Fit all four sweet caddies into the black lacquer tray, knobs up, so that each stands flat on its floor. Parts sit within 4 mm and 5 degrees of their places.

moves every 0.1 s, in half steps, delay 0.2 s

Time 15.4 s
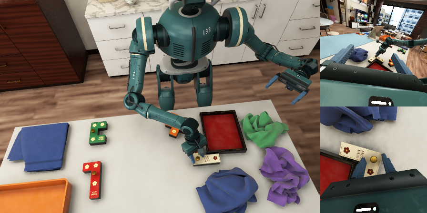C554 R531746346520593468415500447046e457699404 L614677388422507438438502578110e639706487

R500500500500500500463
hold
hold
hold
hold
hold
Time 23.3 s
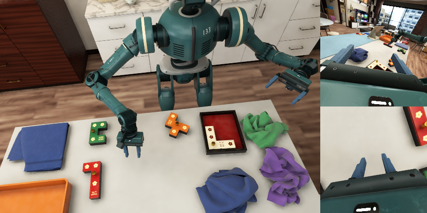C554 R448729344496592462401501512046e409683428 L614677388422506438438502578110e639706487

R378500477500524500500
R387504478498524500500
R397510479498524502500
R419518481500522502500
R443520483500518500500
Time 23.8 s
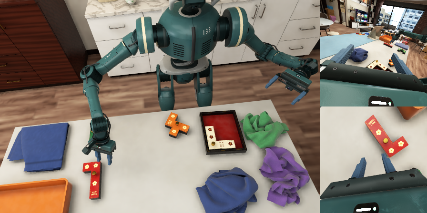C554 R416730338487592463406500534046e405679432 L614677388422506438438502578110e639706487

R469520487500512500500
R485514491500508502500
hold
hold
hold
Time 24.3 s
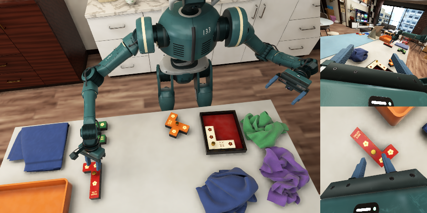C554 R407734335483592465410500544046e407681429 L614677388422507438438502578110e639706487

R498508498
R497518494
R495532488
R493542483
R493542485
